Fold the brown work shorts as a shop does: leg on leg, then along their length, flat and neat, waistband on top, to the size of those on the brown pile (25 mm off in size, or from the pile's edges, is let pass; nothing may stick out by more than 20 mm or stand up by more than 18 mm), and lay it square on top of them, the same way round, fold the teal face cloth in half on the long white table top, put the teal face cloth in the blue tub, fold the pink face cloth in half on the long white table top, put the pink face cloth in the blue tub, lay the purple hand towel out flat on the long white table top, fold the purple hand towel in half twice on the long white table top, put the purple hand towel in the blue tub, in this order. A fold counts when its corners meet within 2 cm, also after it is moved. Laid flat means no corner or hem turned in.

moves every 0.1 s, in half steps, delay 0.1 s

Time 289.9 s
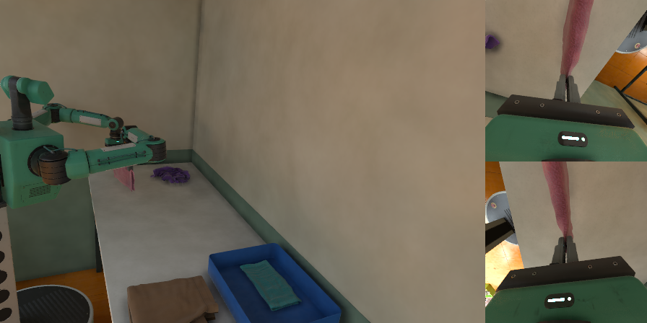C519 R362680698500600500572500570005e411622619 L326681736500600500428500430004e234622741

R523490501500484500500 L497488478500484500500
R517494502500488500500 L498494482500488500500
R513496501500492500500 L499498486500492500500
R506498499500494500500 L498498492500494500500
L499498496
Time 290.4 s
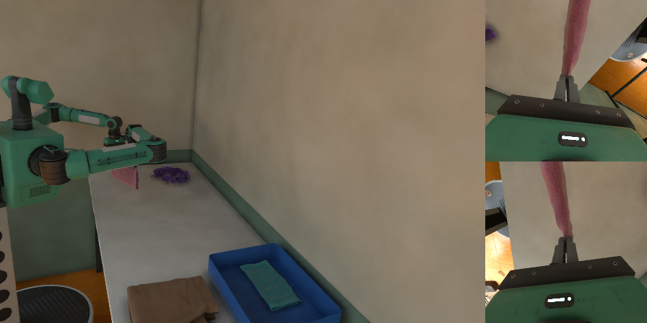C519 R366679698500600500565500576005e412621618 L325680733500600500436500424004e234622741

hold
hold
hold
hold
hold
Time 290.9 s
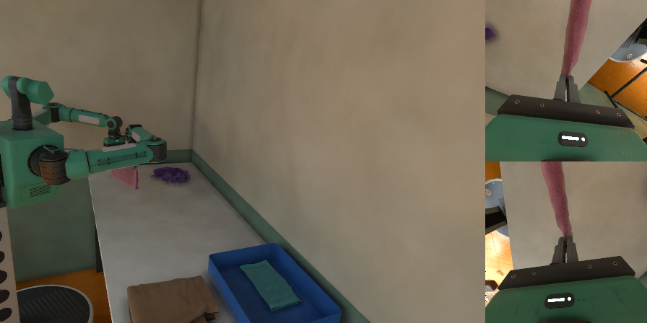C519 R366679698500600500564500577005e412621618 L325680733500600500436500423004e233622741

hold
hold
hold
hold
hold
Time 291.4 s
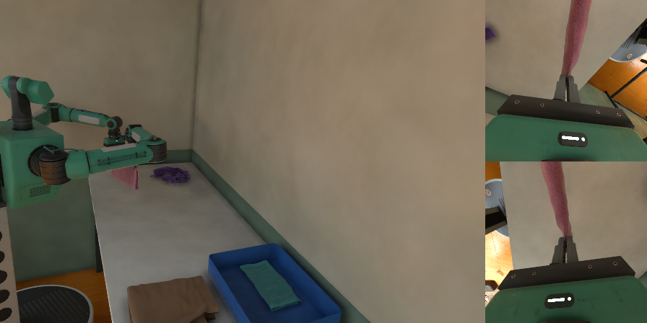C519 R366679698500600500564500577005e412621618 L325680733500600500436500423004e233622741

hold
hold
hold
R501488498 L500486498
R501474498 L500474498
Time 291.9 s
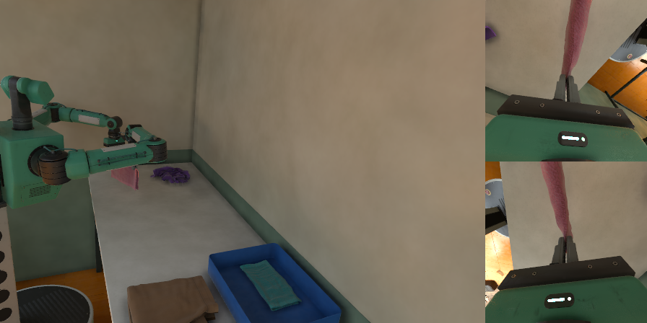C519 R366678698500600500564500577005e412621618 L325679733500600500436500423004e233621741

R500458498502500500500 L499458496
R500448498 L499446496e507474496
R499444496 L501440498e503468495
R499446496 L501444498
R500456498 L500454498
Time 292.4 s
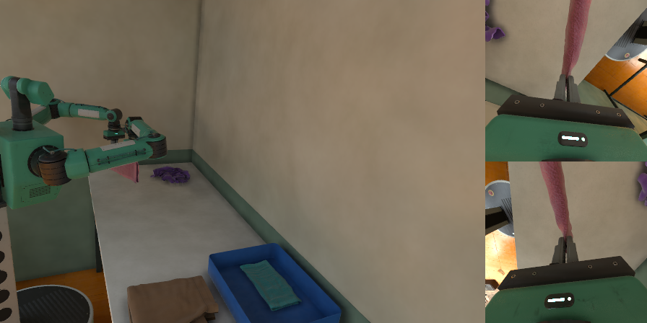C519 R366665698500600501564500577005e411615617 L325666733500600500436500423004e233615740

R500470498 L500468498500502500500
R500484498 L500484498
hold
hold
hold
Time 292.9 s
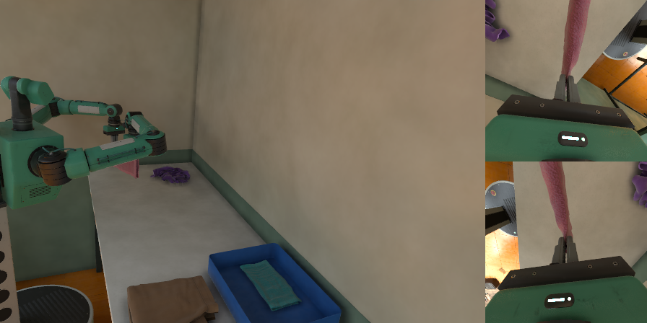C519 R366661698500600501564500577005e411613617 L325662733500600500435500424004e234613740

hold
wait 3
B500498499
L499496496 B500493497
L501496496 B500485493
R503498495500500500500 B500476489
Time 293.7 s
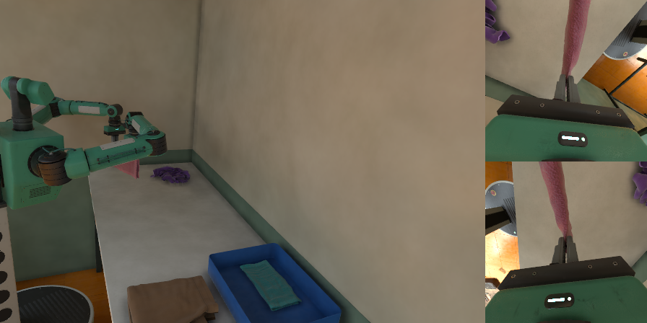C519 R368661697500600500565500576005e412613616 L327662732500600499435500424004e235613739

B499468486
B499461483
B499455479
R499498496 B498449476
B498444474
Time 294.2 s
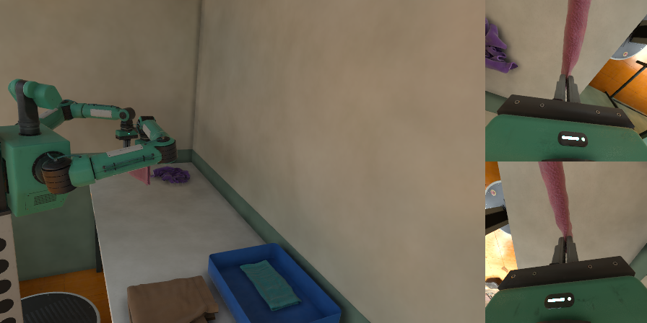C519 R393662674500600500570500571005e431613588 L355661711500600500429500429004e265613725

B498439472
B498435470
B497432469
B497430468
B497430467
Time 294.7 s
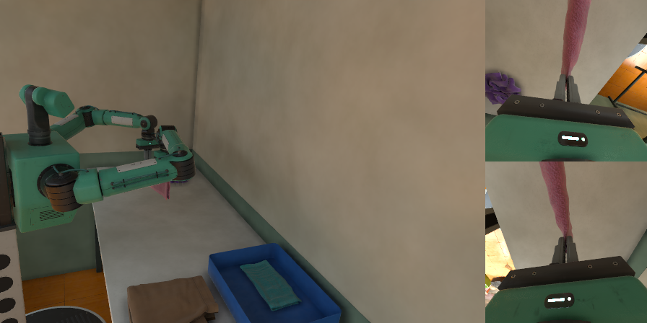C519 R428662634500600500578500563005e456613545 L395661676500600500422500438004e306613700

B498430467
B498430468
B497432469
B497435470
B498439471
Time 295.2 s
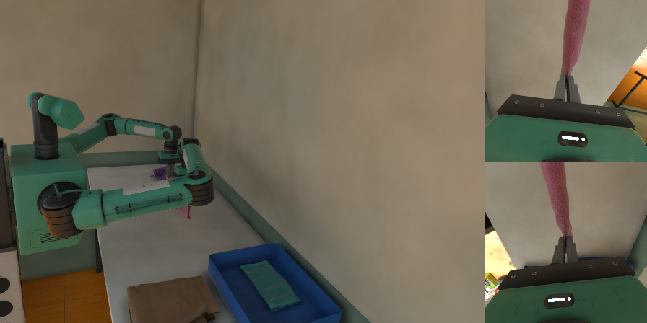C519 R459662589500600500585500553005e476613498 L431661634500600500415500447004e346613669

B498444474
B498450477
B499455479
B499462482
B499469485
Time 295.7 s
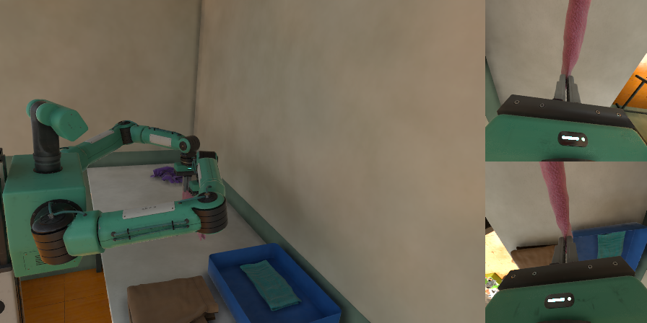C519 R478662554500600500589500545005e487613462 L454661601500600500411500455004e373613645

B500476489
B500484493
B500493497
hold
hold
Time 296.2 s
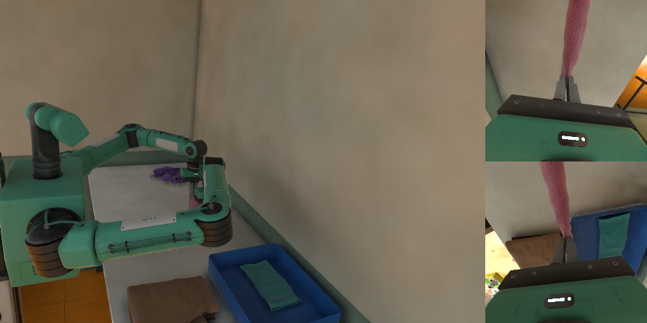C519 R483662544500600500590500543005e490613452 L460661592500600500410500457004e380613637

hold
L499498496
R501498494
hold
hold
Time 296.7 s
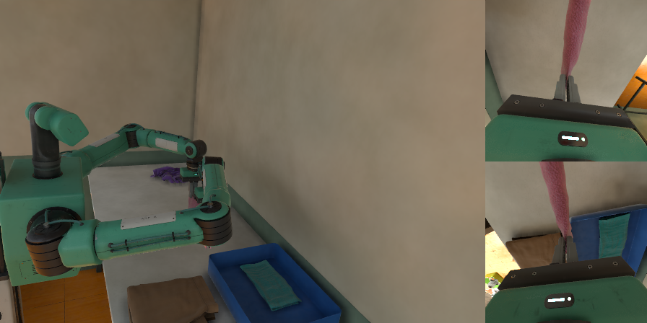C519 R483661545500600500590500543005e490613452 L460661593500600500410500457004e379613637

hold
hold
R499498498 L499498498
R498500507 L498500507
R498502517502500499500 L496500518502500499500
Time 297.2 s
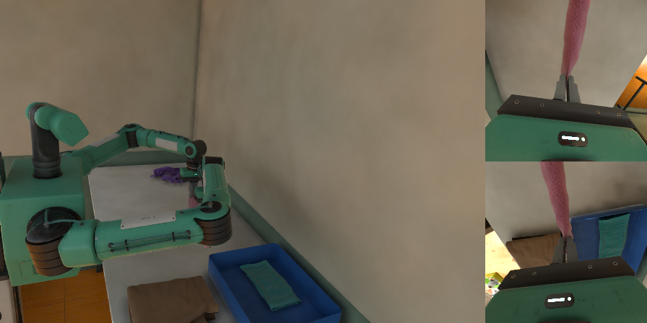C519 R483662546500600500590500543005e490613453 L460662593500600500410500457004e379614638

R496504531500500497500 L497504532500500497500
R496508541502500496500 L496508541502500496500
R497512545502500496500 L497512545502500496500
R500516546502502496500 L500516546502500496500
R500518543504502495500 L502518544504502495500
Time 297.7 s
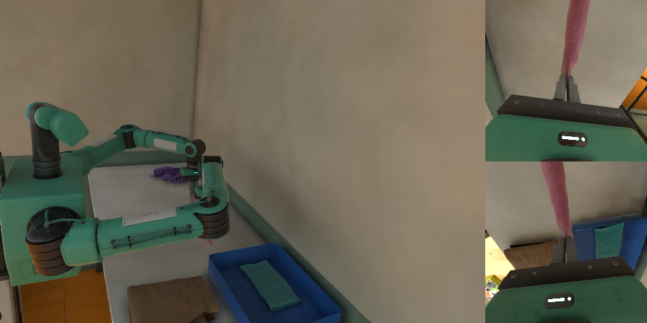C519 R482665557503600501590497543005e488614464 L459665605503600501410503457004e373616641

R501520540504500495500 L502520542
R501520537504500495500 L503520536502500496500
R504522535 L504522535504500495500e491510505
R505526532504500495500 L505526532505500494500e486508505
R506530531504500492500 L508528529504500492500
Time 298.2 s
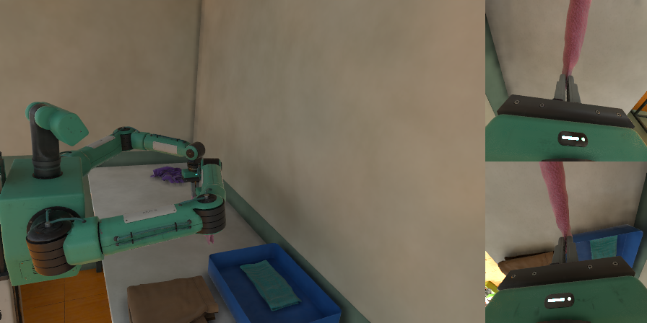C519 R483671568507600503590493543005e485618473 L461671616507600504410508457004e369619642

R508534527505500491500 L508534527504500492500
R508538527504500492500 L508538527504500492500
R507540522504502492500 L507540522504500492500
R508538517504500492500 L509536518504500492500
R507528512504500495500 L507528512
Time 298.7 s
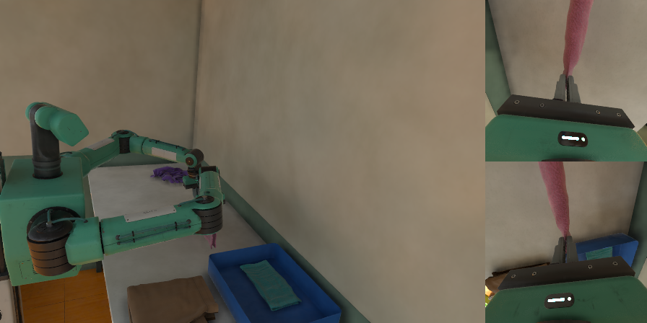C519 R486682575514599506589485543005e483622479 L463682623514599507411516458004e366625644

R505520506503500498500 L505520506502500496500
R501516502504500495500 L503516500504500495500
R499514498504500492500 L499514498502500493500
R498518497505500491500 L498516497503500490500
R496522495505500491500 L495522496506500488500e490508503
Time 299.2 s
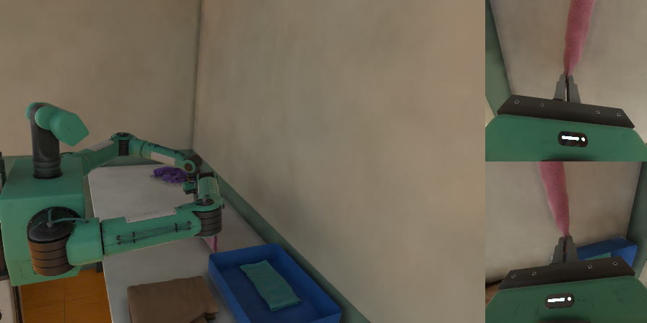C519 R487688576520598509588478542005e483625479 L464688624519598509412521458004e364628644

R492524493506500488500 L492524493507500487500e485506504
R489522493507500487500 L488522491507500487500
R484520489507500487500 L483520491506500488500
R477520487506500488500 L477518487505500486500
R473518485506500488500 L475516487506500485500
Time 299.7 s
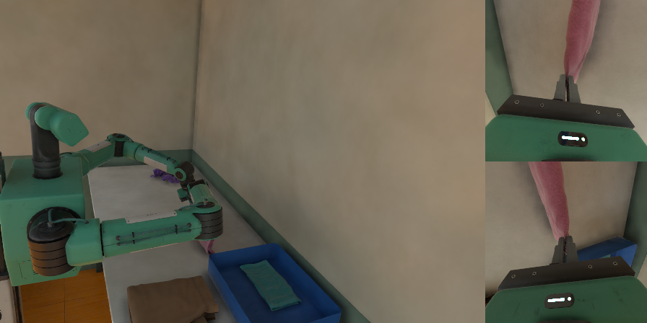C519 R483694575531594515585466541004e484626477 L460694623531594514415534459004e357630646

R472516484507500487500 L473516485507500487500
R473516485507500487500 L473516485506500488500
R476518486506500488500 L475516484506500488500
R476518486506500488500 L477518487506500485500
R477518487506500485500 L476520488506500485500
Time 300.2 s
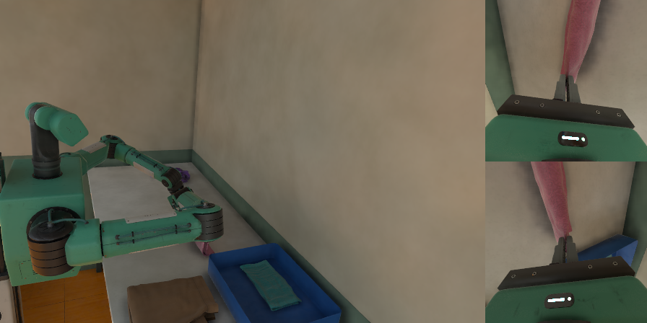C519 R476700571541589520580454538004e484627476 L454700619542588520420547462004e349634647

R477518487506500485500 L477518487507500487500
R477518487507500487500 L477518487507500487500
R477520487507500487500 L480518488505500486500
R477520487507500487500e492504516 L477520487505500486500
R479518489507500487500e492504516 L477520487507500487500
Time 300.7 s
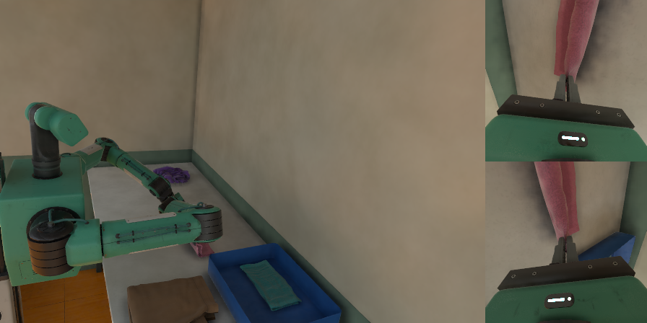C519 R470706569552581526573442535004e483628478 L448705617553581525427558465004e341638648

R480518488506502485500e494514515 L477518487507500487500
R479518486505502486500e494518515 L479518489507500487500
R477520487507500487500e493518518 L479518489506500485500
R477520487507500487500 L477518487506500485500
R480518488506500485500 L479518489507500487500
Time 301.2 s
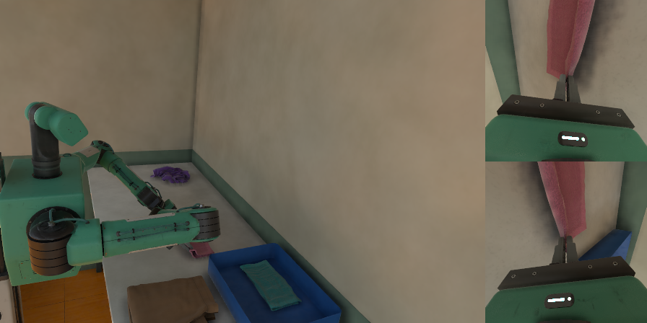C519 R465711566562572530565431531004e481632482 L442711614563572530435569469004e335642647

R479516489506500488500 L480518488506500488500
R481516489506500488500 L481516489506500488500
R485512491505500491500 L485512491505500491500
R489508493502500493500 L489508493502500493500
hold
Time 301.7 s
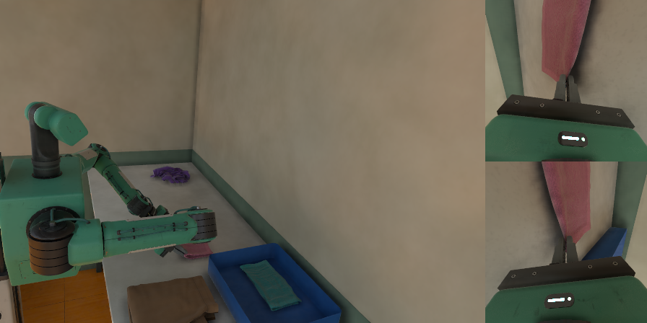C519 R461715564569565533558424528004e479636487 L438715612569565533442576472004e332646647

R498500497502500499500
L499498498
hold
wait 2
R500496497
hold
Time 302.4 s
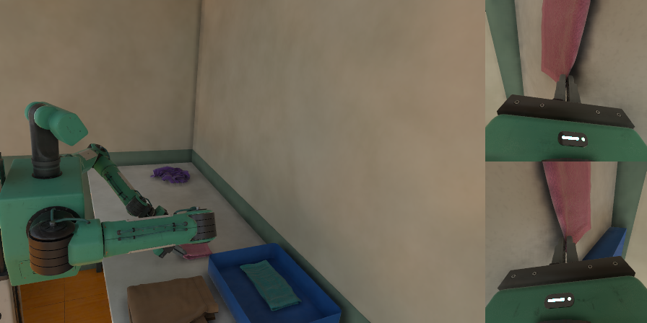C519 R460715564569564533558423528004e479636487 L437716612569564532442576472004e332646647

R500498497
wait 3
R500496497500500500510 L500496497502500499510
R500494497500500500520 L500494497503500500520
L500492497
R498494497
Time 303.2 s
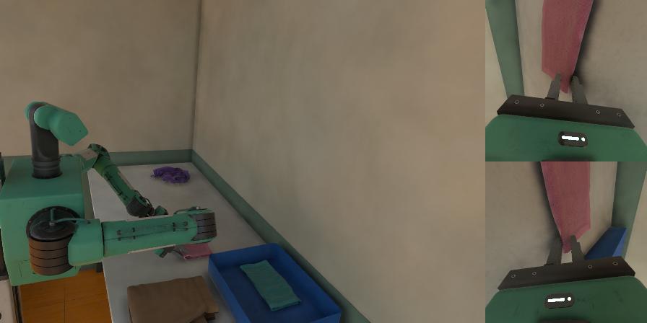C519 R461715564569565533558424528024e479636486 L438715612569564533442577473024e332646647

R498494497 L498494497
R498494497 L495494496
R491496495498500501500 L489494493498500501500
R483496491498500504500 L484496489498500504500
R475494487498500507500 L477496487498500507500
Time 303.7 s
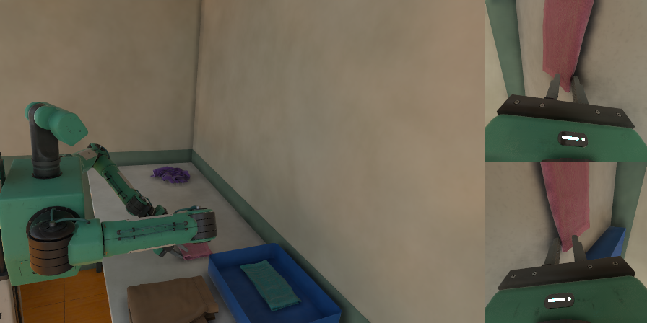C519 R459714563568565532559424528024e479636486 L436714611569565533441576472024e331646647

R473494485495500509504 L472494486496500511504
R477492487493500513500 L476490486494500515500
R484488489491500517500 L483486491493500518500
R488482491492500522500 L489484493490500520500
R489478493490500523500 L491480495490500523500e512474503
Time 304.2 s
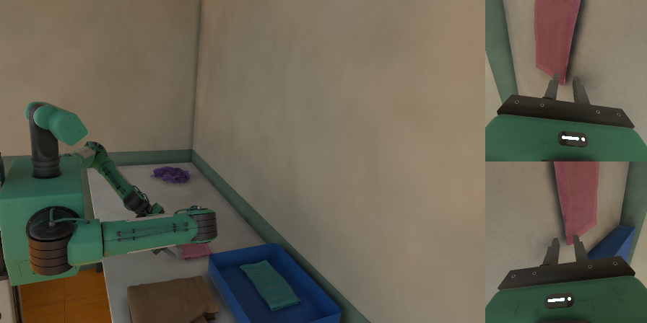C519 R454712560560575528568434533028e481634483 L430712609559575529432566468028e329642647

R491478495488500524500 L492476493488500524500
R492478496488500524500 L492476493488500524500
R495478496490500523500 L495478496490500523500
R498480497490500523500 L496480498490500523500
R502482499488500524500 L502482499488500524500
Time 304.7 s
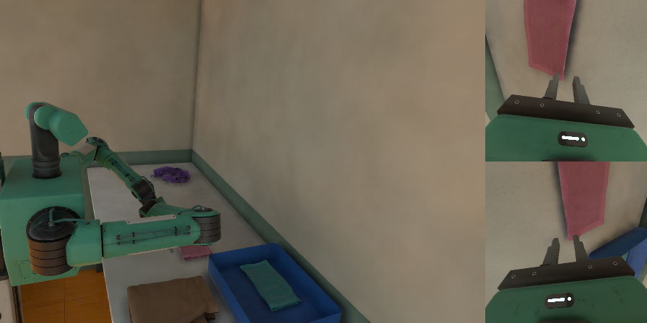C519 R452706560541589520580454538028e484632478 L429707608541589520420546462028e333636648

R506482501488500524500 L506482501490500526500
R510482503488500524500 L508482501490500526500
R511484504488500524500 L511482501488498524500
R514484505490500523500 L514482505490498523500
R516484505490500523500 L518484507490500523500
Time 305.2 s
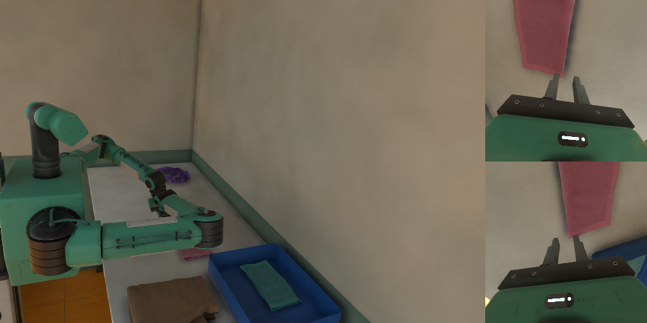C519 R454702561519598509588479542028e485632474 L431702609520598510412522458028e342633648

R519484508489500521500 L521484507490500523500
R519486508490500520500 L519484508490500520500
R515490506494500515500 L515488506492500516500
R510492503496500511500 L510492503496500511500
R504494499 L504494499
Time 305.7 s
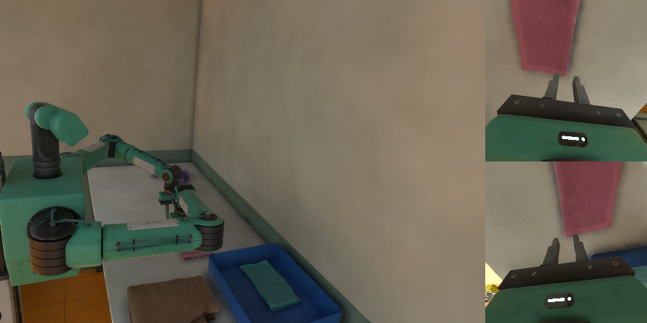C519 R459699563501600501590498543028e485634474 L436699611501600501410501457028e352632647

hold
L499496498500500500500
R499498498
L500498497
hold
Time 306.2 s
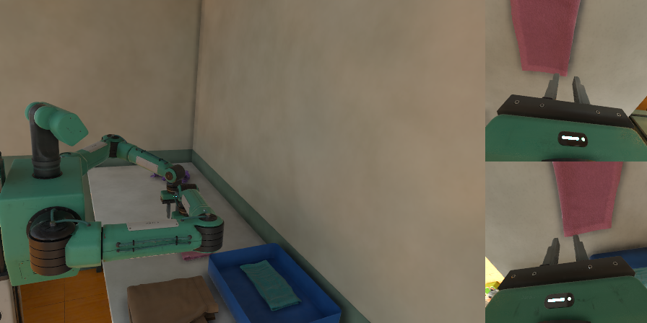C519 R459699563500600500590500543028e485634474 L436699611500600500410500457028e353632647

hold
hold
L499500498e503492498
Le503496500
hold
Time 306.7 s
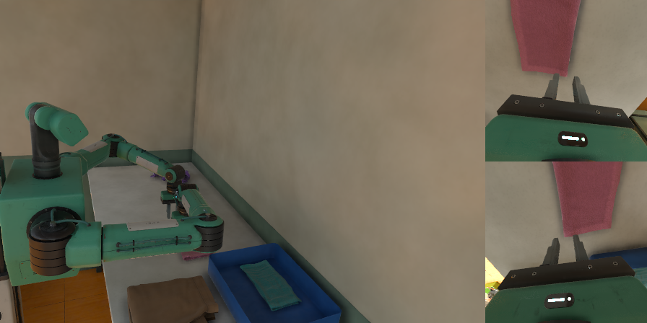C519 R459699563500600500590500543028e485634474 L437699611500600500410500457028e353631647

hold
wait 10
L499498496
R500504497500500500506 L499502496
R500512497 L500510497
R500522500 L500522500
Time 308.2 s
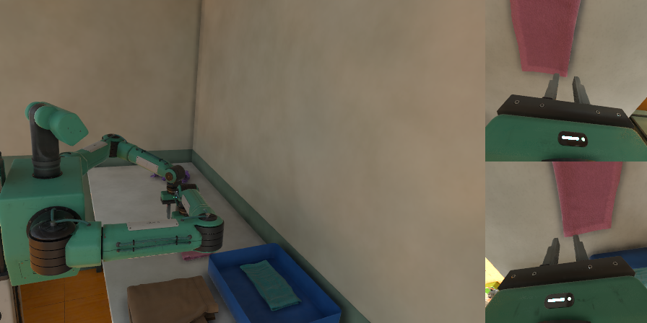C519 R460700563500600500590500543035e485635474 L437700611500600500410500457028e353631647

R500532500 L500532500
R500540500 L502540499
R503544500 L502542499
R503546500 L502544499
R500542500 L502542499
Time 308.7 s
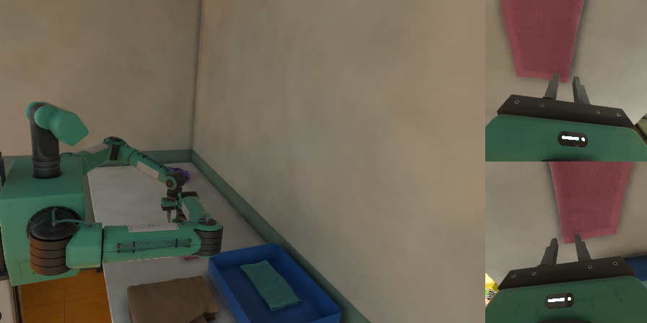C519 R460710564500600500590500543034e484641475 L437710611500600500410500457028e355636647

R500534500 L502534499e513508497
R500526500 L500524497
R500514497 L499514498
hold
R500500497
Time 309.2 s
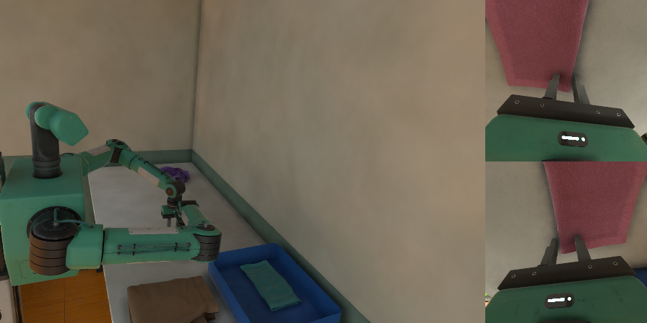C519 R460718564500600500590500543034e484644476 L437718612500600500410500457028e356638646

R499500498
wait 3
L500500497
R500502497
L499500498
L499502498
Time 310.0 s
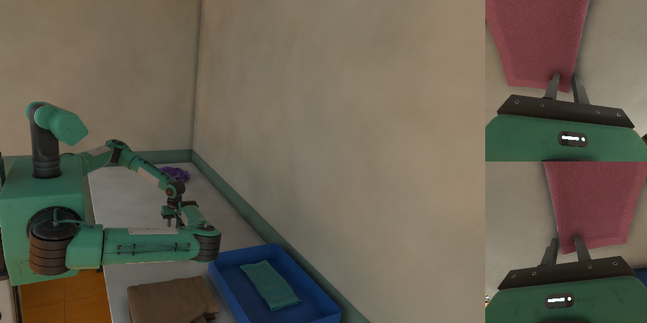C519 R460718564500600500590500543034e484645476 L438718612500600501410500457028e356638646

hold
R499502498
hold
R499502498500500500490 L499502498500500500492
hold
hold
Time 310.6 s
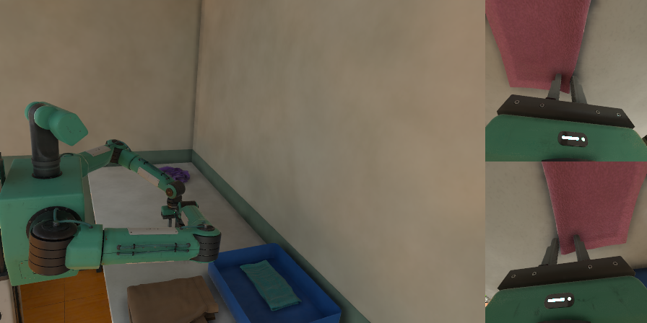C519 R460718564501600500590499543025e483645476 L438718612500600501410501457020e356638646

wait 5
R498502497
L498502497
hold
hold
R498502497498500501490 L498502497500500500490
L498502497500500500490
L498502497498500501490
R499502496500500500497
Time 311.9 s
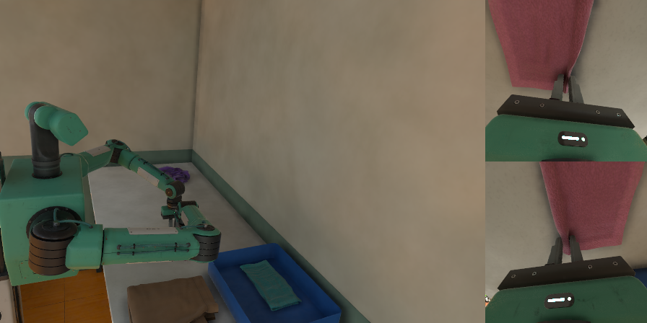C519 R460718564500600500590500543016e483645476 L438718612501600500410501457010e356638646

hold
hold
R499504498498502501493 L499502498500500500495
R499502498498502501493 L499502498500500500495
R500502497500500500495
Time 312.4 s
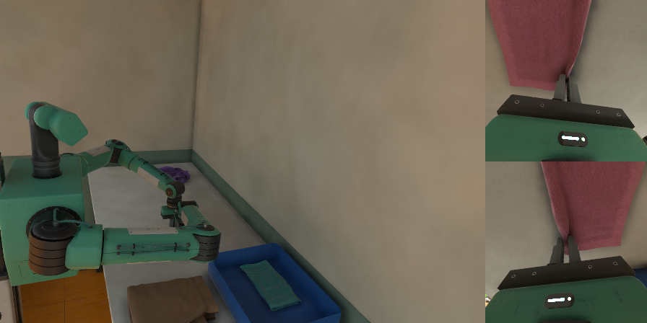C519 R460718564500600499590500543010e483645476 L438718612501600500410501457005e356638646

R500502497500500500495
R500502497500500500500 L499502498
L499504498501500502490
R500504497 L499502498
R500504497500500500490
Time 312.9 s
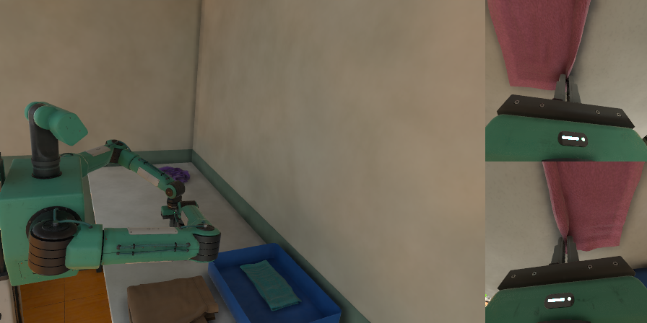C519 R460718564500600500590500543006e483645476 L437718611500600500410500457004e356638646

R500502497
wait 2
R502494496 L500494500
R503484498 L500484500
R504470499 L501470502
R504458499 L504458502
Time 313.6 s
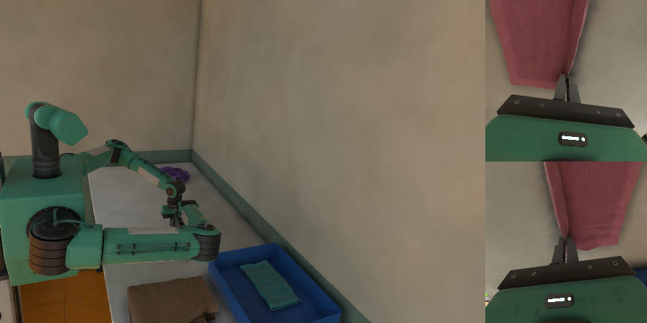C519 R461716564500600500590500543005e484643476 L438716612500600500410500457004e355637646

R504450499 L504450502
R504448499 L506448501
R507448499 L507448502
R510450500 L510448503
R511450501 L511448501
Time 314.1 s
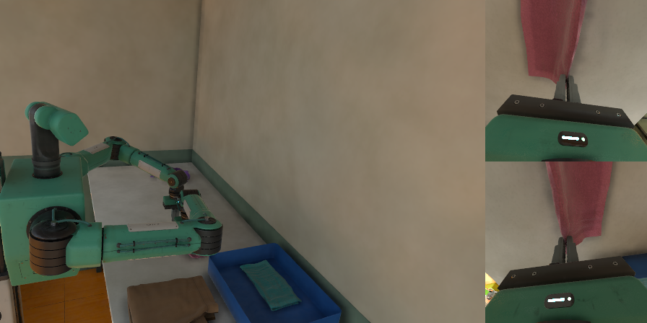C519 R462703565500600500590500543005e485636476 L440703613500600500410500457004e355633647

R513448500 L511448501
R514450499e502488499 L513450500e513478497
R514450499e502478496 L514450499e513476497
R516450498e500470497 L517450499
R517450499500500500500 L517450499
